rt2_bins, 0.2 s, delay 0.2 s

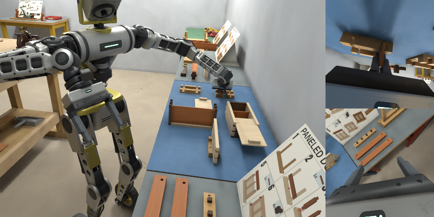R 451 -332 256, 64 0 -77, 0 -100 0, 96. L 348 642 32, -35 61 -71, -87 -49 0, 5. Base. Camera 905 -675 611, -53 71 -46, 79 62 4

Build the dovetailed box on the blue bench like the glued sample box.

0 128 128 128 128 128 128 33 134 99 140 90 108 127 255 128 128 128
